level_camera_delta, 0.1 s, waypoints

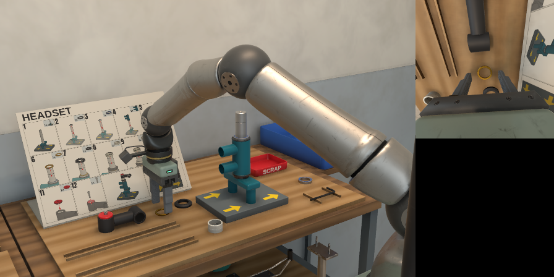R -135 542 1156, 0 100 0, -52 0 85, 62. Camera 581, -1 30 95, 100 3 0

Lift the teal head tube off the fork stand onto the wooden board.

R500453500500499500500
